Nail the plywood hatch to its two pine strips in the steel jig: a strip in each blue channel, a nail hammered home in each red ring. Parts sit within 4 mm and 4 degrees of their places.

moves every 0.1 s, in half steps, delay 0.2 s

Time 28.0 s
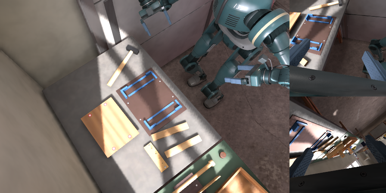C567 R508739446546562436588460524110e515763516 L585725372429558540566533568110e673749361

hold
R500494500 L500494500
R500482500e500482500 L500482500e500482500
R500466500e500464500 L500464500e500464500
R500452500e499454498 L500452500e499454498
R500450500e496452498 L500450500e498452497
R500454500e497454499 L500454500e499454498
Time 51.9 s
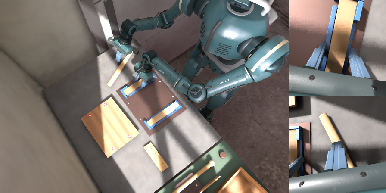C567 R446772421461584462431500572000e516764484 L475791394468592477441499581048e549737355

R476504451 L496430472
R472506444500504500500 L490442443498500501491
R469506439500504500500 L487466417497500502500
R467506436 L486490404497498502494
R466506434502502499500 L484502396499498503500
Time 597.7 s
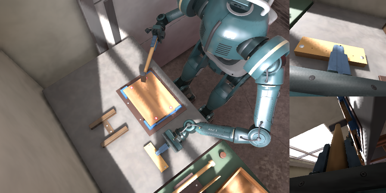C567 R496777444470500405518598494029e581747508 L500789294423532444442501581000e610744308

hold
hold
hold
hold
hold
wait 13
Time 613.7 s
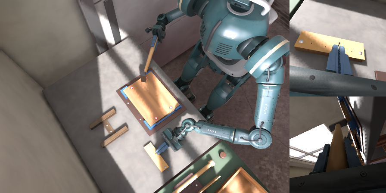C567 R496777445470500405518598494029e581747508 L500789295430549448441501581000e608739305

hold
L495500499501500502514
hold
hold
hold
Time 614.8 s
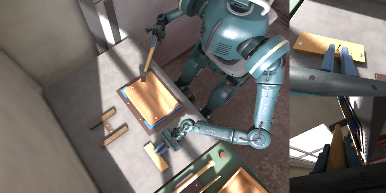C567 R496777445470500405518598494029e581747508 L499789295430549448441500581014e607739305

hold
hold
L500498500
L500496500
L497494499
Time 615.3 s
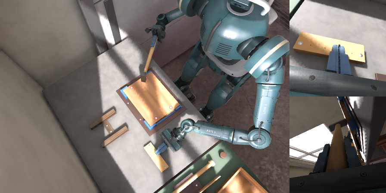C567 R496777445470500405518598494029e581747508 L499789295430549448441501581001e607739305

L497490499
hold
hold
hold
L499490498
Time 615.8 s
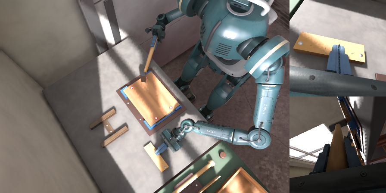C567 R496777445470500405518598494029e581747508 L499789295431551449441500581001e607739305

L499490498509500511500
L499490498517500518500
L501490497512500514500
hold
L498490501488500495500
L498492501477500488500
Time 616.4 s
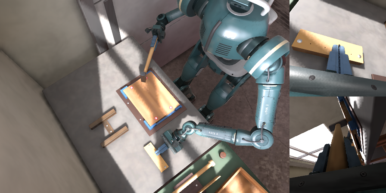C567 R496777445470500405518598494029e581747508 L499789295427550454442489580001e610739304

L497492502472500484500e472496500
L497492502474500483500
L497492502482500489500
L498492501493502500500
L500492500508502509500
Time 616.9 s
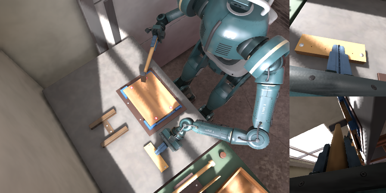C567 R496777445470500405518598494029e581747508 L499789295433550445441510580001e605738304

L500492500517500518500
L500492500512500514500
hold
L500492500
hold
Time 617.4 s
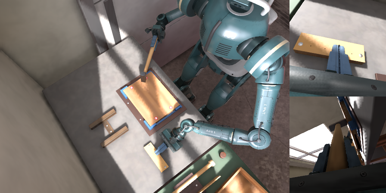C567 R496777445470500405518598494029e581747508 L499789295430550449441501581001e607738304

hold
L499490498
L499490498500500504500
L499488498509498511500
L501488497517498518500
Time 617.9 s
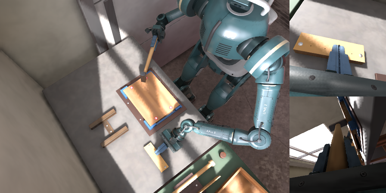C567 R496777445470500405518598494029e581747508 L499789295430551449442501581001e607738304

L501490497512500514500
L499490498501500506500
L500494500488500495500
L498494501479500487500
L499494503474500483500
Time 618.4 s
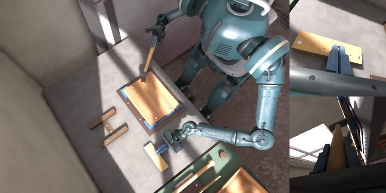C567 R496777445470500405518598494029e581747508 L499788295427550453442490580002e609738304

L498494504472500484500
L498494504481500490500
L498496504495502499500
L499496503509502508500
L500496500519500517500
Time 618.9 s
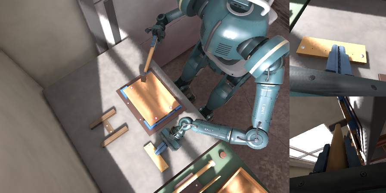C567 R496777445470500405518598494029e581747508 L499788295434550444441512580002e604738304

L502496499524500521500
L503496498523500519500
L503496498514500513500
L502496499502498503500
L502496499489498493500
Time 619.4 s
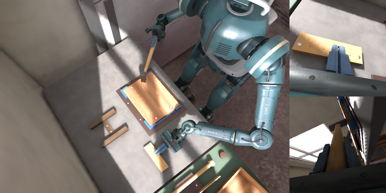C567 R496777445470500405518598494029e581747508 L499788295427550454442490581002e610738304

L500496500479500487500
L499496503474500483500
L498496504474500483500
L498496504482502489500
L499496503495502499500
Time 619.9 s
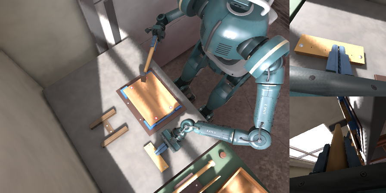C567 R496777445470500405518598494029e581747508 L499788295432550446441507580002e605738304

L499496503508500509500
L500496500519500517500
L502496499525500520500
L503496498523500519500
L503498498514500513500
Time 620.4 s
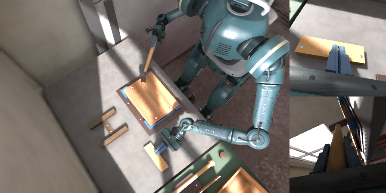C567 R496777445470500405518598494029e581747508 L499788295430550449441500581002e608738304

L502498499502498503500
L502498499489498493500
L500498500478500485500
L499498503474500483500
L498498504474500483500
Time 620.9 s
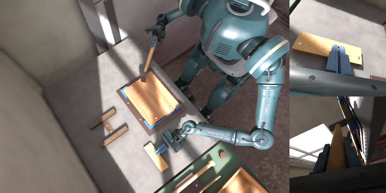C567 R496777445470500405518598494029e581747508 L499788295429550451441495581002e608738304

L498498504484502488500
L499498503496502498500
L499498503509502508500
L500498500518500515500
L500498500513500511500
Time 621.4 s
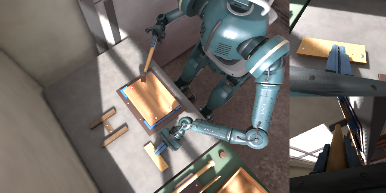C567 R496777445470500405518598494029e581747508 L499788295433550445441511580002e605738304

hold
hold
L502498499498500501514
hold
hold
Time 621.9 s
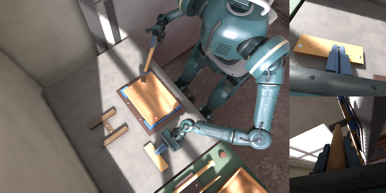C567 R496777445470500405518598494029e581747508 L499788295430550449441501581002e607738304

hold
hold
hold
hold
hold
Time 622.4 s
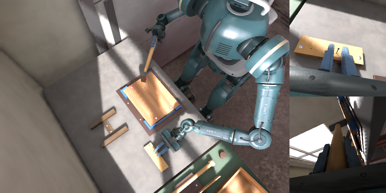C567 R496777445470500405518598494029e581747508 L499787295430549449441501581016e607738304

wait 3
L501500502
hold
hold
L500502500
hold
hold
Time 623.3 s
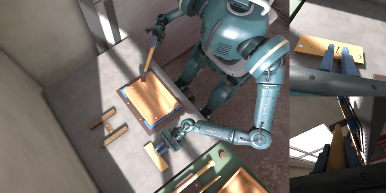C567 R496777445470500405518598494029e581747508 L499787295430550449441501581016e607738304

L501506502
L501512502500500500484
L501510502
hold
hold
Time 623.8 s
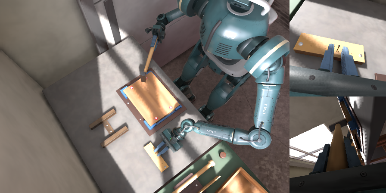C567 R496777445470500405518598494029e581747508 L499789295430550449441501581010e607739305

hold
hold
L497500499
L494498497
L492498493
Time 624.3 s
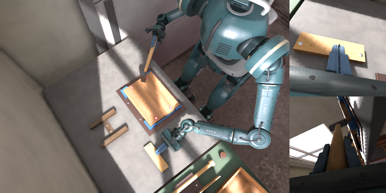C567 R496777445470500405518598494029e581747508 L499789295430549448441501581001e607739305

L489496493
L489496493
hold
hold
hold
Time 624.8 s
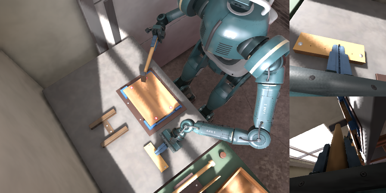C567 R497777445470500405518598494029e581747508 L499789295430550449441501581001e607739305

L489496493499500503500
hold
hold
hold
hold
hold
hold
hold
hold
L490496494
hold
hold
hold
hold
hold
hold
hold
hold
hold
hold
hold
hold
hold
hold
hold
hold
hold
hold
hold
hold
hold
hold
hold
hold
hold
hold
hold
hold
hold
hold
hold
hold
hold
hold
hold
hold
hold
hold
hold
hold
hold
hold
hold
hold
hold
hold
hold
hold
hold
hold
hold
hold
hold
L490494494
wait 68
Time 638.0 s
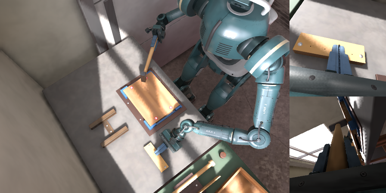C567 R497777445470500405518598494029e581747508 L499789295430550449441501581001e606739305

hold
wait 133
L494496497
L497498499
L500498500
L502500503500500500521
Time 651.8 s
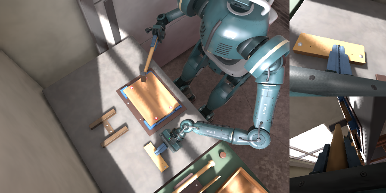C567 R496777445470500405518598494029e581747508 L499789295430550449441501581001e607739305

L502500503500500500500
hold
hold
hold
hold
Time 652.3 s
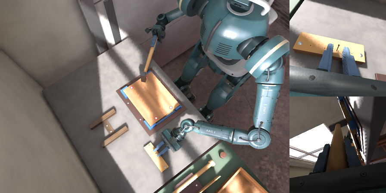C567 R496777445470500405518598494029e581747508 L499789295430550448441501581022e607739305

L504498502500500500520
L522488515495502499500
L536476526487504494528
L528472516468512484500
L508472502449520476522
L497474495440522472500
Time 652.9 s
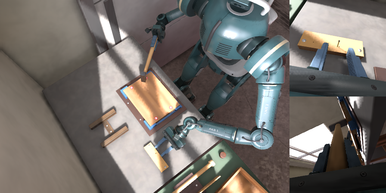C567 R496777445470500405518598494029e581747508 L504786299430548447444509582048e610737303

L495474496439522471516e478482490
L495474496438522469500e480480489
L495474496439522471515e485480490
L496474498439522471500
L496474498439524471515
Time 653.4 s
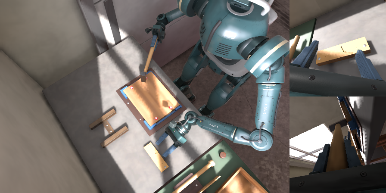C567 R496777445470500405518598494029e581747508 L504778298429533438470566569082e606733301

L496474498439524471500
L496476498440522472512
L492482498447520475500
L488490495456516479500
L484504488474510487500
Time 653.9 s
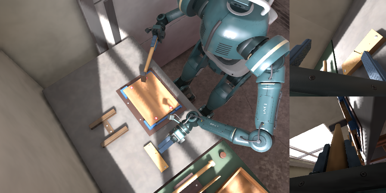C567 R496777445470500405518598494029e581747508 L503772298422517439503597524110e604728299

L480514486
L488512491
L496504498500500500500
hold
hold
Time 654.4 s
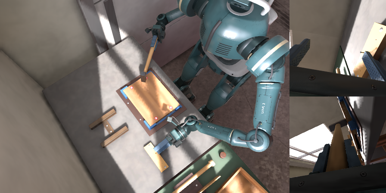C567 R496777445470500405518598494029e581747508 L499773295420513442511599507110e602727299

hold
L493500495
L485500490498500501500
L484496488498500504500
L488492491498500504500
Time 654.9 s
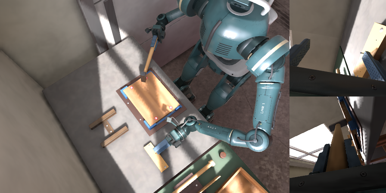C567 R496777445470500405518598494029e581747508 L497773294420513442511599506110e600728299

L490486490496500505500
L490478490495498507500
L490472490493498508500
L490470490493500508500
hold
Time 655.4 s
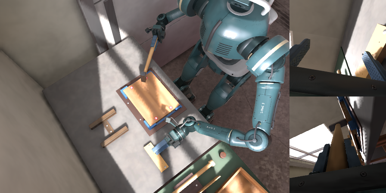C567 R496777445470500405518598494029e581747508 L497772294420512442511599506110e600727299

L490470490
L490470490493498511500
hold
hold
hold
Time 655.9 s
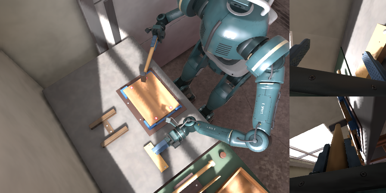C567 R496777445470500405518598494029e581747508 L497772294420513442511599506110e601727299

hold
hold
hold
hold
hold
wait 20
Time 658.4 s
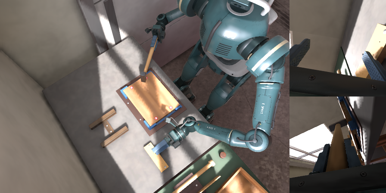C567 R496777445470500405518598494029e581747508 L497772294420513442511599506110e601727299

hold
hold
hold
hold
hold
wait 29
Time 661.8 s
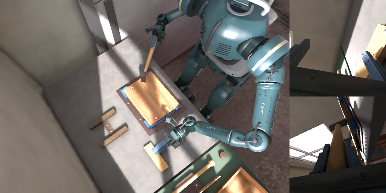C567 R496777445470500405518598494029e581747508 L497772294420512442511599506110e601727299

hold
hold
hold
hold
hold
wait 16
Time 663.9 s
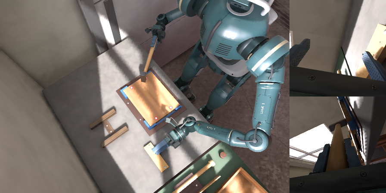C567 R496777445470500405518598494029e581747508 L497772294420512442511599506110e601727299

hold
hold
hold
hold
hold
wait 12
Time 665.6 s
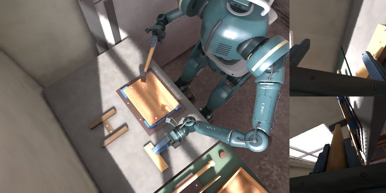C567 R496777445470500405518598494029e581747508 L497772294420512442511599506110e601727299

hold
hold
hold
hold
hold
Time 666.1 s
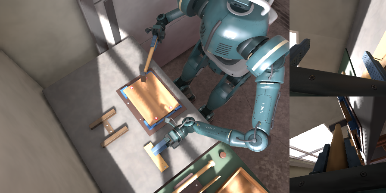C567 R496777445470500405518598494029e581747508 L496768293419507441507600503110e600727299

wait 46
L513502511
L525508520502500496500
L518520515505500493500
L502528503505500493500
L495520499504500495500
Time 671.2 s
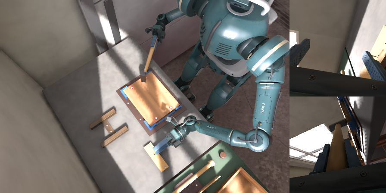C567 R496777445470500405518598494029e581747508 L499770295420509441508600504110e602727299

hold
L500500500
hold
L503498501502500499476
L514490508509494499500e506490494
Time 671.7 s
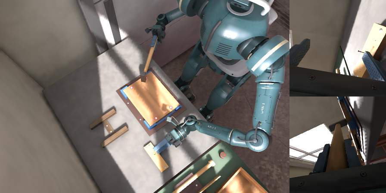C567 R496777445470500405518598494029e581747508 L498773295420513441511599507110e601728299

L524482514518488503467e509490495
L518494508535478505500
L507514496551466505474
L499522494559462505500
L499522494560462507481
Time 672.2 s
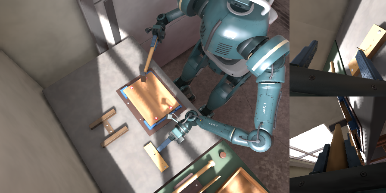C567 R496777445470500405518598494029e581747508 L502772296430528434506594533072e601727299

L500522496560462507500
L501522497559462505486
L499522498559462505500
L497522499560462507486
L498520501560464507500
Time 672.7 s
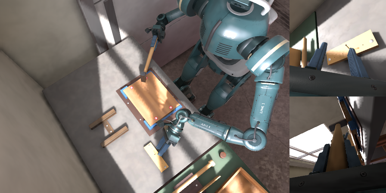C567 R496777445470500405518598494029e581747508 L502778295451561438480561577041e597729301

L498520501559464505487
L498520504559464505500
L496518505557464506492
L496512505545472506500
L498508504533480504500
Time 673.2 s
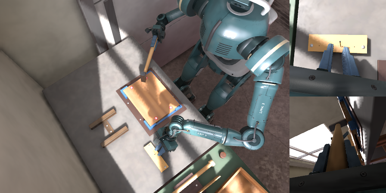C567 R496777445470500405518598494029e581747508 L501784296464587466449512585014e595731302

L499504503517488502500
hold
hold
hold
L498510497
L494518494500502500500
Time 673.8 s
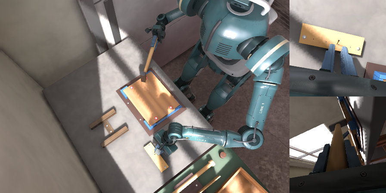C567 R496777445470500405518598494029e581747508 L501785296465591476441499580014e595731303

L492522493
L492520493
L496512498
L499504498
L500500500500500500500
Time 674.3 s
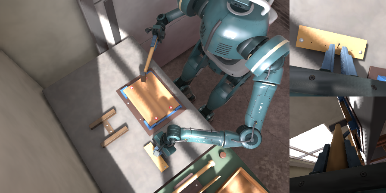C567 R496777445470500405518598494029e581747508 L499789295465591476441499581014e593733304

L500500500500500500486
hold
hold
hold
hold
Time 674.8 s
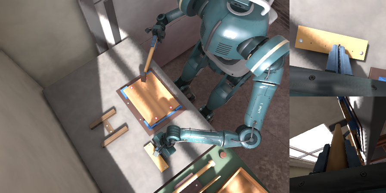C567 R496777445470500405518598494029e581747508 L499789295465591476441499581001e593733304

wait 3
L499498498
hold
hold
L499496498500500500500
L499492498
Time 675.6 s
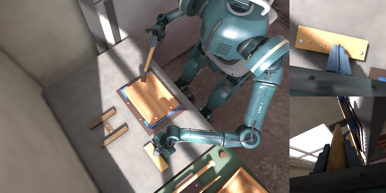C567 R496777445470500405518598494029e581747508 L499789295465591476441499581001e593733304

L499490498
L499488498
L500492500
hold
hold
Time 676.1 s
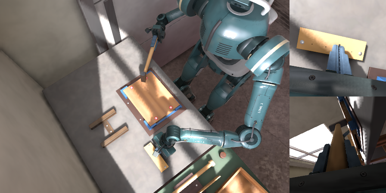C567 R496777445470500405518598494029e581746508 L499788295465591476441499581001e593732303

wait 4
L501502502
hold
hold
hold
R500494500 L507472508
R500488500 L514446520500502500500
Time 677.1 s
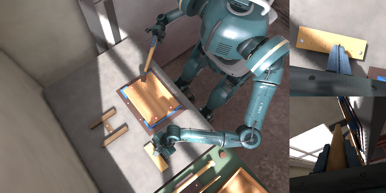C567 R496777445470500405518598494029e581747508 L499788295465591476441499581001e593732303

R500482500 L507450552499510505500
R500478500 L498472584498520508500
R501474502 L492488602498524508500
R499472503 L487496605499526510500
R499472505 L486500607497526511500
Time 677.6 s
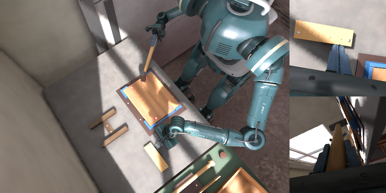C567 R496774445470503405518598497029e582744510 L500778308459589479450498587001e596731302

R500472507494500501500e509502492 L488500606497526511500
R501476509e511506487 L488498606499526510500
R498476508e510508485 L488500606499526510500
R498478508e510508485 L488500606497526511500
R500482507e510508485 L488500606497526511500
